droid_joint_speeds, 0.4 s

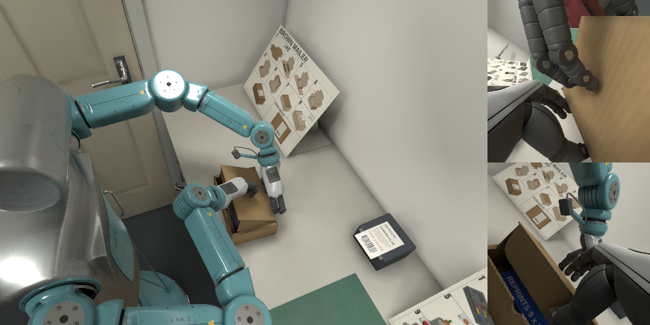R joints 78 22 -84 122 22 -89 80, 473 5 973, 25 7 -96, 93 24 26, 58, tips 15 10 124, 21 82 125, 4 82 125. L joints 101 9 -118 57 -37 46 109, 577 -7 921, 10 -1 -99, 6 100 0, 56, tips 15 -11 124, 21 -82 125, 4 -82 125. Torso joints 300. Base. Camera 281 -441 1781, 25 56 -79, 92 -38 2

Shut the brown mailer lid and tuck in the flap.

[0.00, 0.00, 0.00, 0.00, 0.00, 0.00, 0.00, 0.57, -0.001, 0.002, 0.000, 0.000, 0.000, 0.000, 0.000, 0.000, 0.000, 0.00, 0.00, 0.00, 0.00, 0.00, 0.00, 0.00, 0.42, 0.000, 0.000, 0.000, 0.000, 0.000, 0.000, 0.000, 0.000, 0.000, 0.000, 0.000, 0.000, 0.000]
